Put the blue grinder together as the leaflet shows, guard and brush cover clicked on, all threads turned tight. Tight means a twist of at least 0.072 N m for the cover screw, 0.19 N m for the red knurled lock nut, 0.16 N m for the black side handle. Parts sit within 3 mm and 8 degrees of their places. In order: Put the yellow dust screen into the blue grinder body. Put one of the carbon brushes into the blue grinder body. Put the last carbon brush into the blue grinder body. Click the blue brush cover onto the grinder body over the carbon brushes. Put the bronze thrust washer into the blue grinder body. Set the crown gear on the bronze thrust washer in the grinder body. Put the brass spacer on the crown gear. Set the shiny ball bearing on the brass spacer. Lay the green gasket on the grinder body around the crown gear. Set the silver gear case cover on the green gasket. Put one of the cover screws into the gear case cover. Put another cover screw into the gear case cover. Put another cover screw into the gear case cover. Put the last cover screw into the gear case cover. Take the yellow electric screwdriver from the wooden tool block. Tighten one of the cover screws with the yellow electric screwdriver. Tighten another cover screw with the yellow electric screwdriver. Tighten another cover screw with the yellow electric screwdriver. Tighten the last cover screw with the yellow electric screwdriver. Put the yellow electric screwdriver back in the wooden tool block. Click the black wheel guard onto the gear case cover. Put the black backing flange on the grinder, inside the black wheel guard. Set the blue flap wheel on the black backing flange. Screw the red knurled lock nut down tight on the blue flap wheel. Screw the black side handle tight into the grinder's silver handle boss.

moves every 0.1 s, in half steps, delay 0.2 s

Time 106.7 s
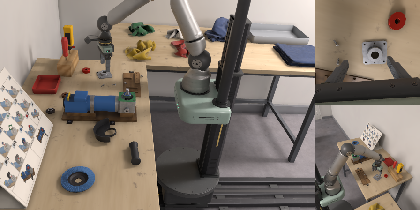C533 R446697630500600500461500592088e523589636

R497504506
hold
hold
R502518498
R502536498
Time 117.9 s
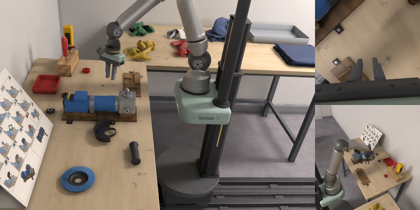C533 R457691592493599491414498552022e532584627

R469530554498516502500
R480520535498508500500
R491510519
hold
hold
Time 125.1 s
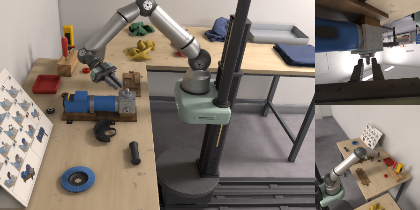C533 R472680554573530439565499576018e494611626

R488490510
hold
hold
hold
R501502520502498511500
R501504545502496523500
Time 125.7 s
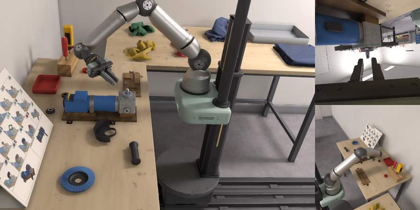C533 R468676558573530439565498576018e494611628

R500514561503492541500
R499528565507488556504
R499530565510484562500
R496530562512480563500
R494530558514476561500
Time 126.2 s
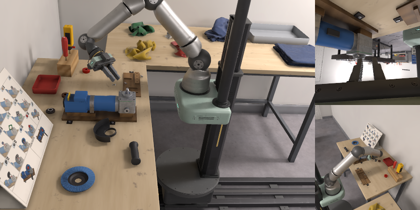C533 R468680570564552444558515580022e503602631

R495530556516474560500
R494530558519474556500
R492530560521472554500
R492528560523470555500
R492528560526468551500
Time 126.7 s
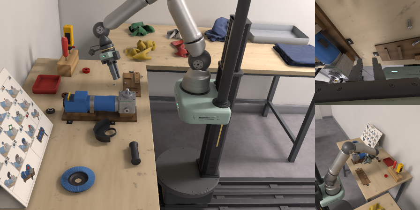C533 R467688587533588465525528593022e521589629

R491530563527470547500
R492530561527472543500
R495524552521480530500
R498520538513488516500
R498512522
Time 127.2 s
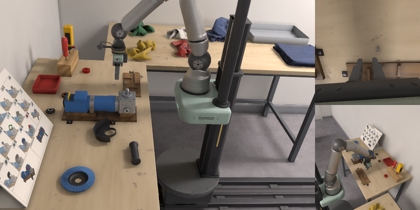C533 R465697604494599492487507599022e537582626

R501502506502498502500
hold
hold
R498526498500514500500
R496548497500526500500
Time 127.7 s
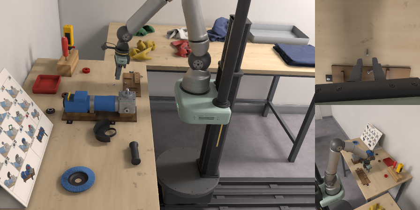C533 R465699609486599497480500598022e539581626

R496540497500518500500
R498524498
R500518500
R500516500
R500510500
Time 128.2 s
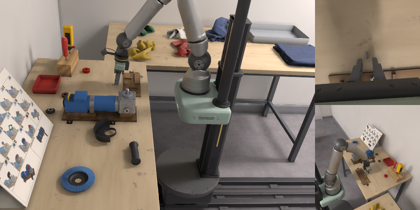C533 R464708609486599499493500600022e532584625

hold
hold
R500500500500500500485
hold
hold
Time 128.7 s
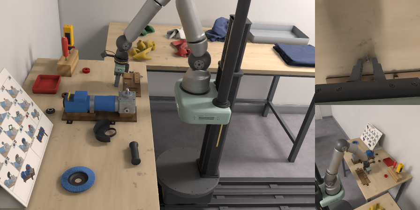C533 R464710609486599499492500600022e530584625

hold
hold
R500500500500500500497
R500500500500500500505
hold
hold
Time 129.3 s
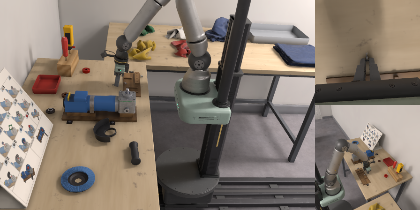C533 R464710609486599499492500600008e530584625

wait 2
R502488500500500500504
R505476497498502498500
R513468474489510494500
R521466449478520488500
R529464438466530482500
R529462436459538477500
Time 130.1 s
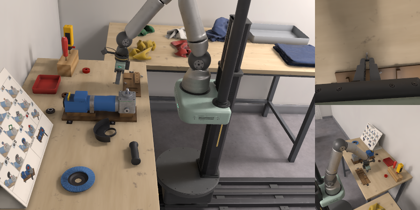C533 R466705605489599494498506600008e534583625

R527464438458540471500
R526466440459538467500
R524468443460536463500
R523468445460536461500e482506523
R523468447463534457500e480508523
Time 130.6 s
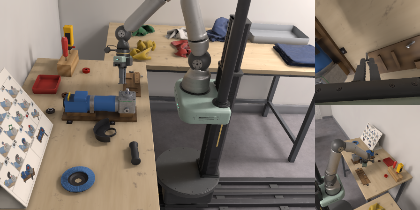C533 R474695588506591459538536585008e537582628

R525466447465532456500e479510519
R523466445467530454500
R525466447468526452500
R525466445468524448500
R526464442470522446500
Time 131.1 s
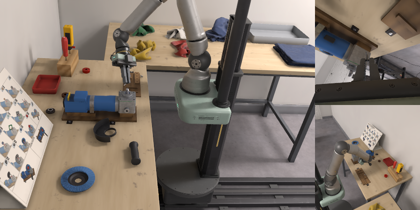C533 R480685572521566428577535554008e532584633

R529466438472516449500
R529470438475512453500
R520486451485508469500
R515504468492504485500
R509506485
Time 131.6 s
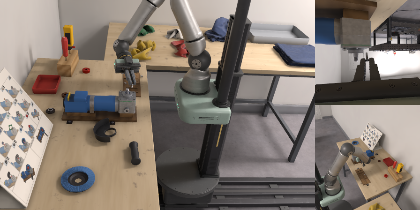C533 R488676556531532411594504535008e523589635

hold
R500500500
hold
hold
hold
R500508500
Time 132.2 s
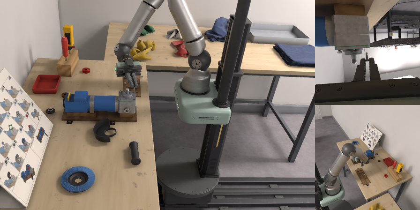C533 R489677553532529410594501533008e520590635

R500514498
R500516498502500500500
R500514500
hold
hold
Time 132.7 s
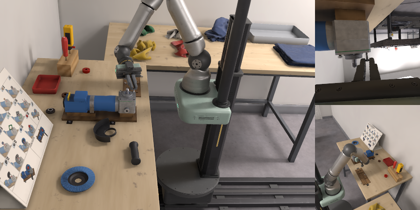C533 R489680553532529410594501533008e518591635

hold
R498504500
hold
R500502498
hold
R502502500
hold
R502502502
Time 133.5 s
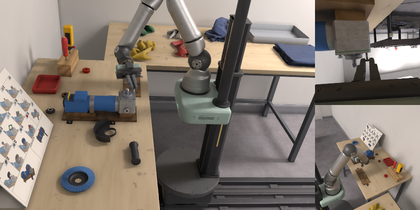C533 R489680553532530410594501533008e518591635

R500502502
R498500502
hold
R498500498
R500502498
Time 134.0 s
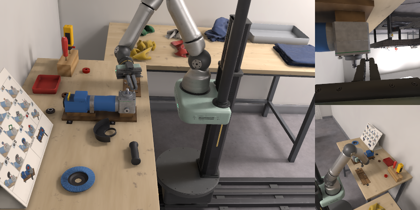C533 R489680553532530410594501533008e518591635

hold
R502502500
hold
hold
hold
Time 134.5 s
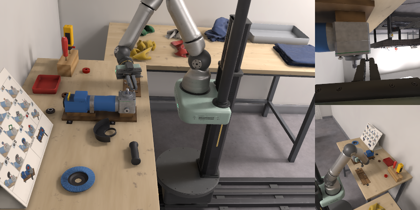C533 R489680553532530410594501533008e518591635

R500506500
R500512500
hold
hold
hold
R500500500500500500510
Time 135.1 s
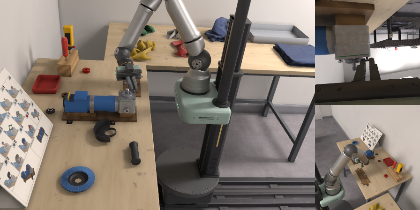C533 R489682553532530410594501533008e517592636

hold
hold
hold
R500500502
R497498506
R493490515
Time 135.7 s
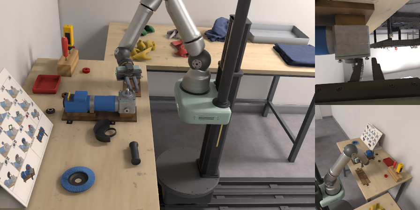C533 R489682553532530410594501533018e517592636

R489480529
R488476535
R488480533
R492486521
R497494508
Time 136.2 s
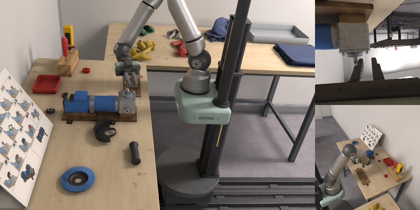C533 R487678558532530410594501533018e520590637

hold
R500500500
hold
R501500506501498506500
R499500516503496517500
R498504524509490532500
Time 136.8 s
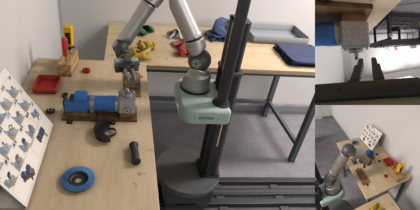C533 R486676561532530410594501533018e521590637

R495512528514484547500
R495516528515478557504
R495516528517474558500
R496516526519472556500
R496518526519468556500
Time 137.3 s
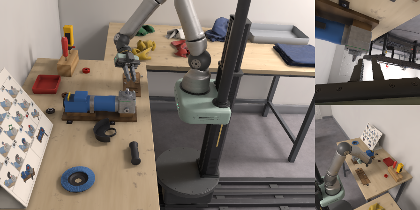C533 R485679568528549417584530546020e530585635

R496518524522466552500
R496516524522464550500
R496514524522460548500
R494514523525458545500
R494514523528456541500
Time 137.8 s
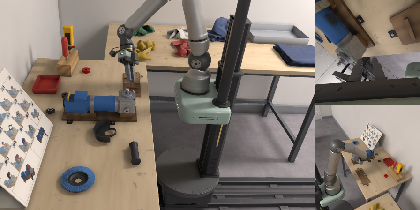C533 R484683575518575437541553574022e541581629

R496514524528456539500
R496514524526454537500
R496512524529450533500
R494512523532450530500
R494512523532450526500
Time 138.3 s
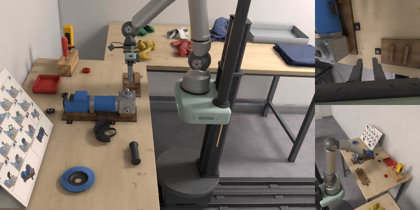C533 R483687581506593463485537592022e549579624

R496512524534450524500
R496510524535448520500
R496510524538448516500
R494510525538448515500
R494510523539448511500
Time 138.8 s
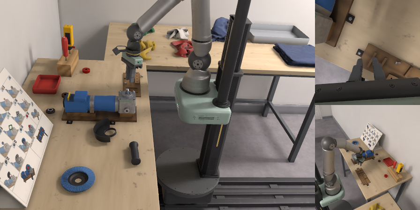C533 R482690588492600494436500577022e552578621

R494508523541450507500
R494508525544450503500
R496508526544452501500
R496508526545452497500
R496508526548454494500e454510496
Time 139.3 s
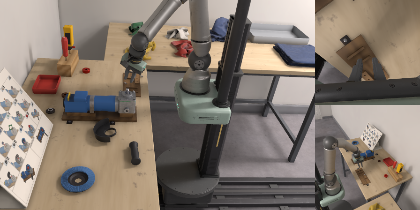C533 R480693595479594525409471530022e549579619

R494508525548456492500
R493508527549458488500
R495508528549460486500
R495510528549464486500
R496510524541472487500
